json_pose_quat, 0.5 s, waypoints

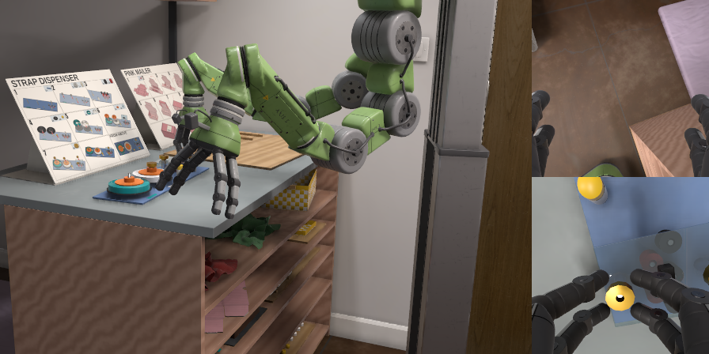R 584 -153 51, 0 -1 -100, 92 -38 0, 19, tips 18 -18 146, 18 17 147, -18 17 146, -18 -18 147. L 425 542 132, 30 29 -91, 82 -57 8, 126, tips 18 74 147, 18 -74 147, -18 -74 147, -18 74 147. Base. Camera 183 1621 449, 10 -96 -24, -99 -11 3
{"right": {"position": [0.584, -0.153, 0.051], "rotation": [0.002, 0.831, 0.556, -0.002], "gripper": 0.019, "thumb": [0.018, -0.018, 0.146], "index": [0.018, 0.017, 0.147], "middle": [-0.018, 0.017, 0.146], "ring": [-0.018, -0.018, 0.147]}, "left": {"position": [0.425, 0.542, 0.132], "rotation": [0.062, -0.862, -0.458, -0.206], "gripper": 0.126, "thumb": [0.018, 0.074, 0.147], "index": [0.018, -0.074, 0.147], "middle": [-0.018, -0.074, 0.147], "ring": [-0.018, 0.074, 0.147]}, "base": [0.000, 0.000, 0.000]}

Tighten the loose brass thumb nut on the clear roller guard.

{"right": {"position": [0.584, -0.153, 0.052], "rotation": [0.000, 0.762, 0.648, 0.000], "gripper": 0.018, "thumb": [0.018, -0.017, 0.146], "index": [0.018, 0.017, 0.146], "middle": [-0.018, 0.016, 0.146], "ring": [-0.018, -0.017, 0.147]}, "left": {"position": [0.425, 0.542, 0.133]}}
